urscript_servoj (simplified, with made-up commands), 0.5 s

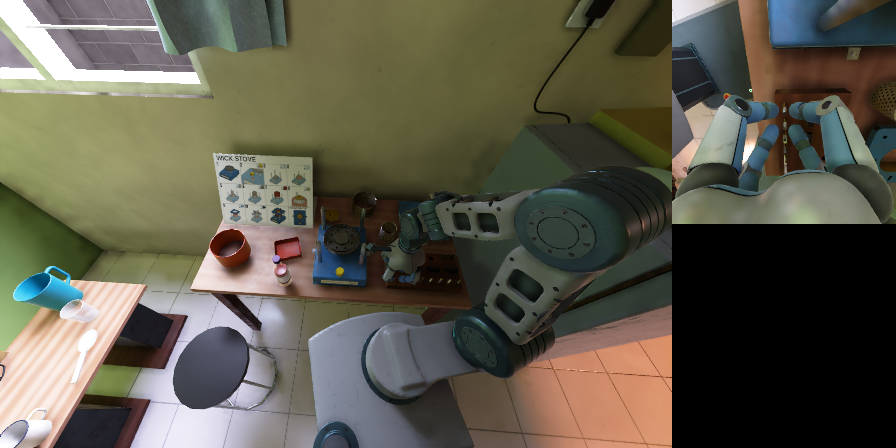R joints 92 -106 6 141 0 33 75, 298 -104 92, 0 0 -100, 49 -87 0, 26, tips 0 -23 158, 23 0 157, 0 22 157, -23 0 158. Torso joints 483. Base. Head -11 52. Camera 13 149 770, 60 -12 -79, -19 -98 0
servoj([1.5970, -1.8423, 0.1104, 2.4532, -0.0032, 0.5801, 1.3086])
rq_move(213)
set_thumb([0.000, -0.023, 0.158])
set_index([0.023, 0.000, 0.157])
set_middle([0.000, 0.022, 0.157])
set_ring([-0.023, 0.000, 0.158])
set_torso([0.483])
set_base([0.000, 0.000, 0.0000])
set_head([-0.1923, 0.9126])

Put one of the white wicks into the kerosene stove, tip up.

servoj([1.6238, -1.8625, 0.1615, 2.4433, -0.0015, 0.5395, 1.2890])
rq_move(214)
set_thumb([0.000, -0.021, 0.158])
set_index([0.021, 0.000, 0.157])
set_middle([0.000, 0.021, 0.157])
set_ring([-0.020, 0.000, 0.158])
set_base([0.000, 0.000, 0.0003])
set_head([-0.1898, 0.9117])
